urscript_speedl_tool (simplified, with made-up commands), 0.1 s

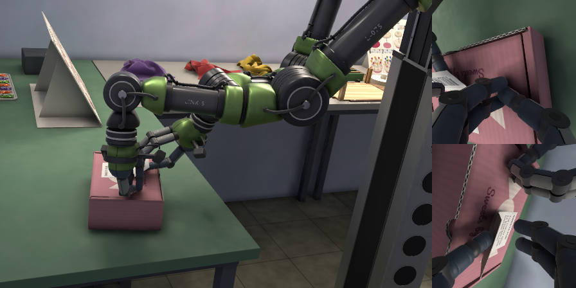R -94 537 1142, -78 57 -24, -41 -77 -49, 24, tips 0 -21 145, 12 20 147, -12 20 146. L -110 562 1055, 15 86 48, -11 50 -86, 0, tips 0 2 144, 12 -5 147, -12 -4 147. Base. Camera 650, 5 38 92, 99 -13 0

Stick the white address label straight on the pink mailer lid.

right: speedl(in_tool([0.000, 0.000, 0.000, 0.00, 0.00, 0.00]), a=5)
right: rq_move(205)
right: set_thumb([0.000, 0.000, 0.000])
right: set_index([0.000, 0.000, 0.000])
right: set_middle([0.000, 0.000, 0.000])
left: speedl(in_tool([-0.047, -0.037, -0.038, -0.02, 0.00, 0.04]), a=5)
left: rq_move(255)
left: set_thumb([0.000, 0.000, 0.000])
left: set_index([0.000, 0.000, 0.000])
left: set_middle([0.000, -0.010, 0.006])
set_base([0.000, 0.000, 0.00])
